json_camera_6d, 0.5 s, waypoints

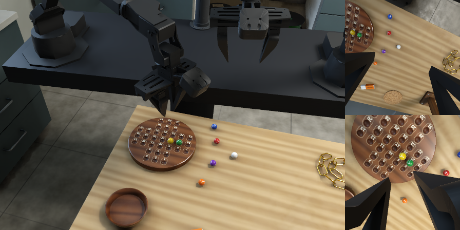R -9 -13 764, 6 76 65, 72 -48 49, 29. L 154 -123 689, 5 75 66, 99 5 -13, 66. Camera 644, 0 -73 -68
{"right": {"position": [-0.009, -0.013, 0.764], "rotation": [-0.687, -0.441, 0.578, 0.724, -0.481, 0.494], "gripper": 0.029}, "left": {"position": [0.154, -0.123, 0.689], "rotation": [0.128, -0.662, 0.738, 0.990, 0.047, -0.130], "gripper": 0.066}}

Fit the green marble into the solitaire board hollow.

{"right": {"position": [-0.001, 0.025, 0.795], "rotation": [-0.820, -0.329, 0.469, 0.568, -0.571, 0.593], "gripper": 0.029}, "left": {"position": [0.154, -0.123, 0.689], "rotation": [0.129, -0.662, 0.738, 0.990, 0.047, -0.130], "gripper": 0.066}}
